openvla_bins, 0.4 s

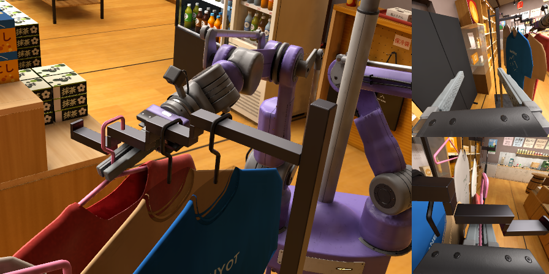R -141 48 781, -65 54 -54, -76 -35 55, 5. L 509 40 997, -54 41 -73, -84 -24 49, 80. Camera 1797, 8 -89 -46

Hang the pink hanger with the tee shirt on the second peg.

140 122 145 128 128 128 0 128 128 128 128 128 128 255
